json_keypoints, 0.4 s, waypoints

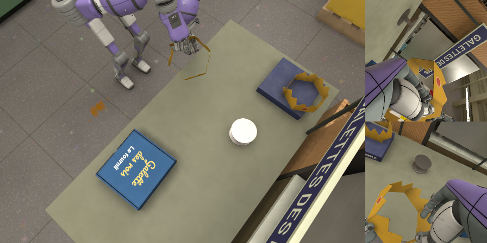R 622 -114 283, -23 10 -97, 93 -29 -25, 24, tips 15 27 124, 21 67 126, 4 66 126, -13 67 121. L 618 -27 188, 21 -36 91, -85 39 35, 0, tips 15 -39 124, 21 -50 125, 4 -50 123, -13 -47 121. Base. Camera 1002 -527 1018, -21 24 -95, 76 65 0
{"right": {"points": [649.5, -126.2, 399.3, 602.1, -107.8, 288.4, 642.8, -120.4, 277.6], "thumb": [14.6, 27.3, 124.1], "index": [21.4, 66.6, 125.8], "middle": [3.8, 66.0, 125.6], "ring": [-12.6, 66.9, 121.4]}, "left": {"points": [592.5, 16.0, 78.6, 609.6, -23.4, 191.1, 626.6, -31.1, 184.0], "thumb": [14.6, -38.6, 124.3], "index": [21.1, -50.1, 125.4], "middle": [4.1, -50.5, 122.8], "ring": [-12.9, -46.9, 121.4]}, "base": [0.0, 0.0, 0.000]}

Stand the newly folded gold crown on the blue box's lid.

{"right": {"points": [649.8, -112.7, 372.4, 606.5, -58.8, 271.9, 641.5, -80.2, 255.1], "thumb": [14.6, 26.5, 124.4], "middle": [3.8, 66.1, 125.6], "ring": [-12.6, 66.4, 121.1]}, "left": {"points": [592.3, 16.4, 78.7, 609.6, -22.9, 191.2, 626.6, -30.6, 184.1], "thumb": [14.7, -54.7, 118.3], "index": [19.9, -43.0, 122.5], "middle": [4.1, -50.2, 122.9], "ring": [-11.9, -41.9, 118.4]}, "base": [0.2, 0.0, 0.000]}
